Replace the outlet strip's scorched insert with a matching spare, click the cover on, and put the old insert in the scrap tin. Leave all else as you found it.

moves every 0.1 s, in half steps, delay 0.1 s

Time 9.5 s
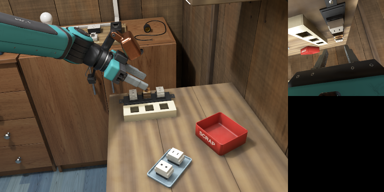C533 R494602430580559507491501600053

hold
hold
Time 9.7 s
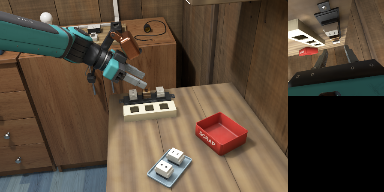C533 R494604432580559507490501600053

hold
hold
R506514499500502500500
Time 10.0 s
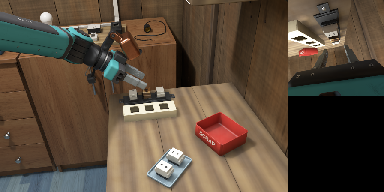C533 R494604433580559508490500599053

R514532499
R518550502
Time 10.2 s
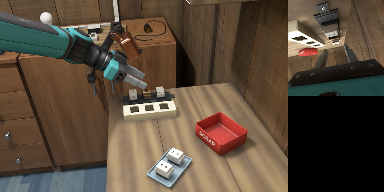C533 R494604433580559508490500600053

R516554501
R508544499
